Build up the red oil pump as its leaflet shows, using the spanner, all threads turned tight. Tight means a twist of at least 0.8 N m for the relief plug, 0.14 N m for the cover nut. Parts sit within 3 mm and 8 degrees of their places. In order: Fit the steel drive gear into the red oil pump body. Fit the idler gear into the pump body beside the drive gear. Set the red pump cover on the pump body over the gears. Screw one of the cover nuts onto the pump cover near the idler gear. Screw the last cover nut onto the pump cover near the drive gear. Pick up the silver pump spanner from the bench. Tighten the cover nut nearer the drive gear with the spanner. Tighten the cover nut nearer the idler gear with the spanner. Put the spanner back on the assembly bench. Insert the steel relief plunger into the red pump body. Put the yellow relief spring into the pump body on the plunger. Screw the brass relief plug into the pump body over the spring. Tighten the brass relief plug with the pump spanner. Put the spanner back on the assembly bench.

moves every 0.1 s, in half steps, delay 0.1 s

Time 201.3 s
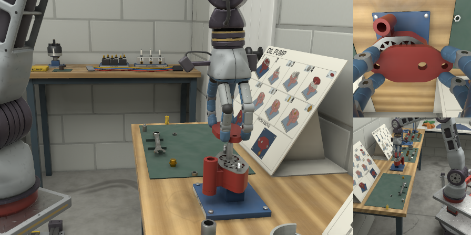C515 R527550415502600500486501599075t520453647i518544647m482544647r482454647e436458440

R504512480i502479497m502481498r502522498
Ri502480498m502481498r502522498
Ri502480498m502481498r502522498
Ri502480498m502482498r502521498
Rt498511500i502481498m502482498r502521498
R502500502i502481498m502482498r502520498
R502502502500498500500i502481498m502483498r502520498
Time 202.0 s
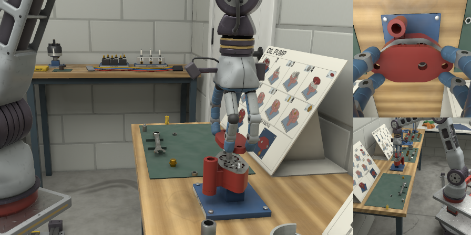C515 R527552411500600500485500599075t520453647i518544647m482544647r482454647e441461437

R502506502i502481498m502482498r502521498
R500508502t498512499i502480497m502481498r502522498
R500510500i502479497m502480498r502522498
R500510500i502479497m502480498r502522498
R500510500i502480498m502481498r502522498
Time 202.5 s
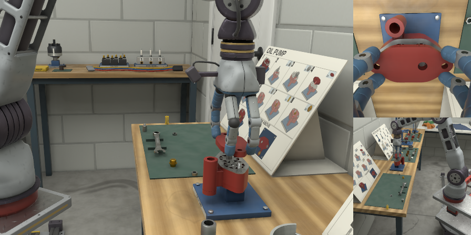C515 R528554411500600500485500599075t520453647i518544647m482544647r482454647e442461437

R500508500i502480498m502481498r502522498
R500510500i503481498m503482498r503521498
R500510500t498511500i503481498m503482498r503521498
R500510500i503481497m503482498r503520498
R500510500i503481497m503482498r503520498
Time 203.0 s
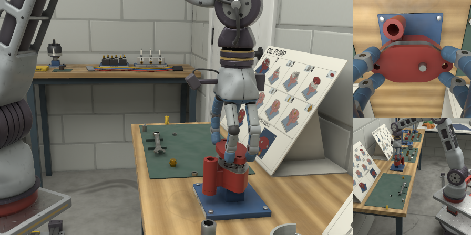C515 R528557411500600500484500599075t520453647i518544647m482544647r482454647e443461437

R500510500i503481497m503482498r503521498
R500510500t498512499i503480498m503481498r503522498
R500510500i503480498m503481498r503522498
R500510500i503480498m503481498r503522498
R500510500i503480498m503481498r503521498
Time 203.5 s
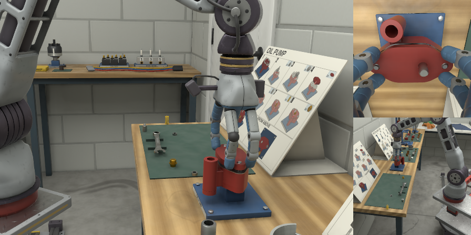C515 R528560411500600500484500599075t520453647i518544647m482544647r482454647e444462437

Rt497511500i503481498m503482498r503521498
Ri503481498m503482498r503520498
Ri503481498m503482498r503520498
R500502500t499511499i503481498m503482498r503521498
Rt499508500i503485499m503486499r503517499
Rt498497503i502498503m502499503r502504503
Rt499484502i501516503m501516503r501489503
Rt499479500i500523501m500523501r500475500
Rt500481498i500526498m500526498r500476498
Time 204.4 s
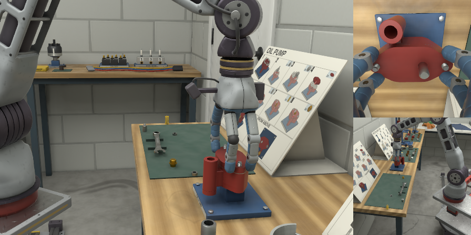C515 R528561411500600500484500599092t519444649i518552650m482552650r482448649e444462436

Rt500489498r500483497
Rt500494499i500509498r500492498
Rt500496499
Rt500497499
Rt500500499r500501500
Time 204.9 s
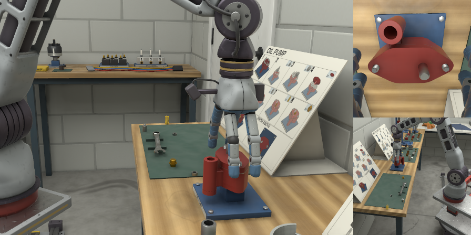C515 R528561411500600500485500599126t519427647i518573647m482573647r482426647e444462436

R500488502t500509500i500496500m500497500r500505500
R498472504500498498500t500513500i500493500m500493500r500508500
R496460514t500512500i500490500m500490500r500510500
R494456530498498496500t500508500i500490499m500490499r500510500
R490464544498498492500t500506500i500490499m500490499r500510500
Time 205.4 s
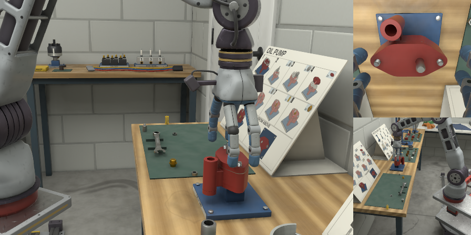C515 R527555413501600500484500599110t519439647i518565647m482565647r482435647e439460439

R488476552498498488500i500490500m500490500r500511500
R486488558498498486500t500504500i500490500m500490500r500511500
R486496560498498484500t500505500i500489500m500489500r500511500
R486502560498496482500t500506500i500489499m500489499r500511498
R486506560500496480500t500507500i500489494m500489494r500511493
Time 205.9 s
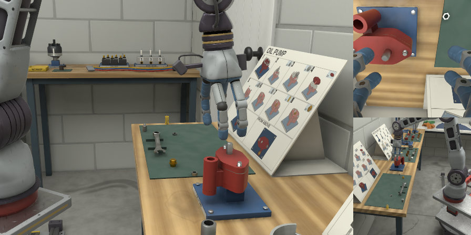C515 R524551428514599497482505598087t519447647i518549647m482549647r482451647e427455446

R486508560500496478500t500508500i500489490m500489490r500511489
R484510558500496480500t500508497i500489486m500489486r500511486
R486512558502496482500t500508494i500489489m500490489r500510490
R486514558504496484500t500508491i500490493m500490493r500510494
R486514558504496486500t500509488i500489497m500490497r500510498
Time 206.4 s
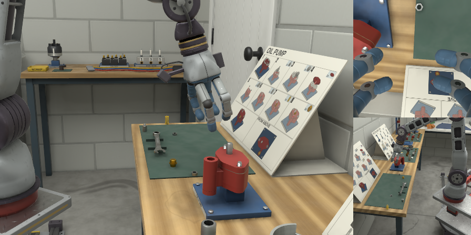C515 R521553444532595498479509597056t519459643i518531632m482532632r482469632e415452449

R486514558504496488500t500510489i500490499m500490499r500510499
R488514556504494494500t500509493i500495500m500495500r500505500
R488516556504494498500t500508497i500495500m500495500r500505500
R488518556504494500500t500506499m500496500
R488518558504494500500t500506500i500497500r500503500
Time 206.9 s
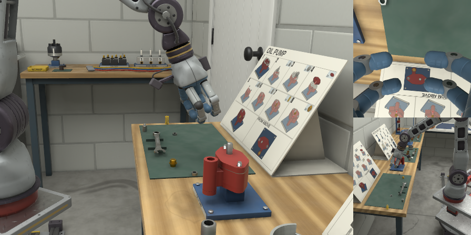C515 R518557460539592503476507597032t519473631i518521631m482521631r482479631e412452451

R490518558504496502500t500506500
R488518556504496504500t500505500
R488518556504494506500t500500499i500498499m500498499r500502499
R490518556502494510500t500502499i500494498m500494498r500506498
R490518558502496514500t500501500i500500501m500500501r500500499
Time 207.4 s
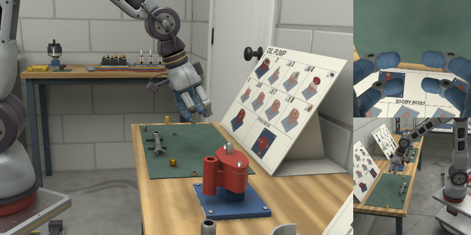C515 R515562476535593507471504596023t519479630i518518630m482518630r482482630e416452454

R490518558500496516500i500502501m500502501r500498501
R490518556498496518500t500501501i500503501m500503501r500497501
R490520556496496520500
R490520558496496522500t500501500
R492518558496496520500
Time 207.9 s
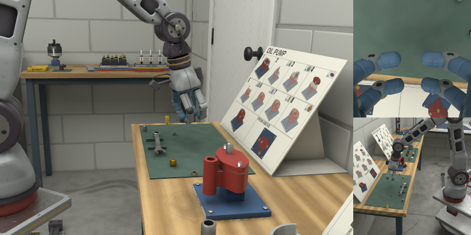C515 R512567491519598506468501595022t519481631i518518631m482518631r482482630e426455461

R490518558496496518500
R490518558494498518500
R490518558494498516500
R490518558496498512500
R490516552498498508500
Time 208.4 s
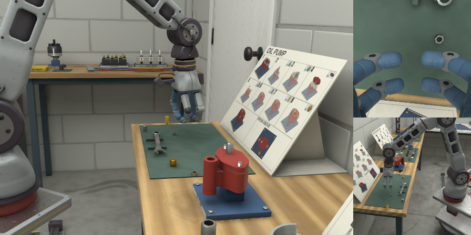C515 R509572507503600501465500594021t519481631i518518631m482518631r482482630e436460470

R492512544498498504500
R494506528
R498502512
hold
hold
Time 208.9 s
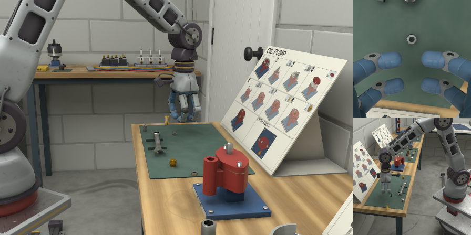C515 R508574515500600500464500593021t519482631i518518631m482518631r482482630e438462474

R494508500500494502500t500501500i500499500m500499500r500501500
R488516500500484502500
R486524500500472500500
R488526502500464498500
R492526502500464500500
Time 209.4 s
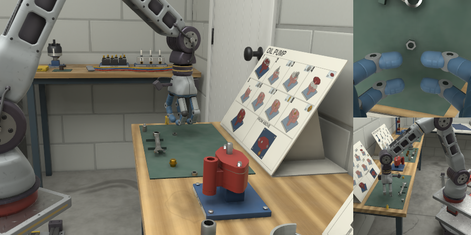C515 R505578515500600500450500587019t519482630i518518631m482518631r482483630e439462475

R496524500500470500500
R500526498500484500500
R500524500t500501500i500498500m500498500r500501500
R500516500t500504500i500495500m500495500r500505500
hold
